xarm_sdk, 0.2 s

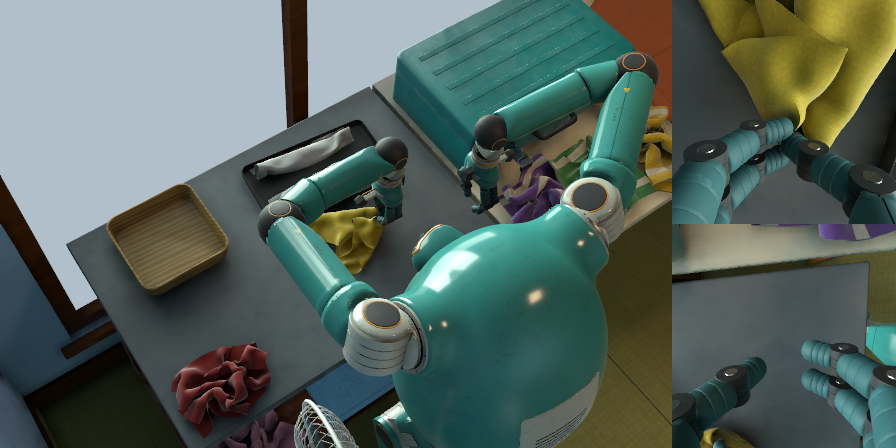R 299 -219 903, -2 1 -100, -100 1 2, 24, tips 0 -21 145, 12 21 147, -12 20 147. L 401 -50 834, -1 0 -100, 100 -1 -1, 0, tips 0 6 145, 12 -2 146, -12 -3 147. Base. Camera -393 620 2466, 43 -29 -85, -53 -85 2
right.set_servo_cartesian([299.0, -219.2, 903.2, 178.8, 0.4, -90.5])
right.set_gripper_position(165)
right.move_thumb(0.0, -21.2, 145.3)
right.move_index(11.5, 20.5, 146.6)
right.move_middle(-11.5, 20.2, 146.6)
left.set_servo_cartesian([400.9, -49.7, 833.8, -179.2, 0.1, 89.2])
left.set_gripper_position(0)
left.move_thumb(0.0, 6.3, 144.9)
left.move_index(11.5, -2.1, 146.1)
left.move_middle(-11.5, -3.0, 147.1)
base.move(0.0, 0.0, 0.0)

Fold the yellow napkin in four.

right.set_servo_cartesian([299.0, -219.2, 903.2, 178.8, 0.4, -90.6])
right.set_gripper_position(163)
right.move_thumb(0.0, -21.0, 145.2)
right.move_index(11.5, 21.2, 146.6)
right.move_middle(-11.5, 19.9, 146.5)
left.set_servo_cartesian([398.6, -55.8, 825.1, -178.7, -0.2, 89.1])
left.move_thumb(0.0, 6.3, 141.9)
left.move_index(11.5, -6.1, 144.1)
left.move_middle(-11.5, -5.5, 144.1)
base.move(-0.1, -0.1, 0.0)
